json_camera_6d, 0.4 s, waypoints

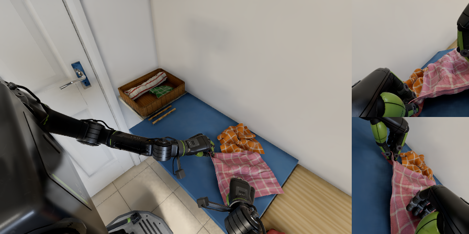R 199 280 620, 10 58 81, 36 -78 51, 44, tips 15 16 124, 21 75 125, 4 75 125, -13 75 121, -28 78 109. L 143 151 718, 54 44 72, -78 59 22, 0, tips 15 -41 125, 22 -52 126, 4 -48 126, -12 -47 122, -28 -49 109. Base. Camera 669, -4 -69 -72
{"right": {"position": [0.199, 0.280, 0.620], "rotation": [-0.926, -0.244, 0.288, 0.364, -0.780, 0.509], "gripper": 0.044, "thumb": [0.015, 0.016, 0.124], "index": [0.021, 0.075, 0.125], "middle": [0.004, 0.075, 0.125], "ring": [-0.013, 0.075, 0.121], "little": [-0.028, 0.078, 0.109]}, "left": {"position": [0.143, 0.151, 0.718], "rotation": [0.331, 0.673, -0.662, -0.776, 0.593, 0.216], "gripper": 0.000, "thumb": [0.015, -0.041, 0.125], "index": [0.022, -0.052, 0.126], "middle": [0.004, -0.048, 0.126], "ring": [-0.012, -0.047, 0.122], "little": [-0.028, -0.049, 0.109]}, "base": [0.000, 0.000, 0.000]}

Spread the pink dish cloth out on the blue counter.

{"right": {"position": [0.201, 0.287, 0.626], "rotation": [-0.914, -0.265, 0.308, 0.404, -0.678, 0.614], "gripper": 0.038, "thumb": [0.016, 0.023, 0.124], "index": [0.021, 0.072, 0.125], "middle": [0.004, 0.073, 0.125], "ring": [-0.012, 0.070, 0.121], "little": [-0.028, 0.072, 0.109]}, "left": {"position": [0.146, 0.156, 0.713], "rotation": [0.330, 0.673, -0.662, -0.776, 0.593, 0.216], "gripper": 0.000, "thumb": [0.018, -0.065, 0.115], "index": [0.020, -0.037, 0.120], "middle": [0.005, -0.040, 0.122], "ring": [-0.012, -0.046, 0.122], "little": [-0.028, -0.049, 0.109]}, "base": [0.000, 0.000, 0.000]}
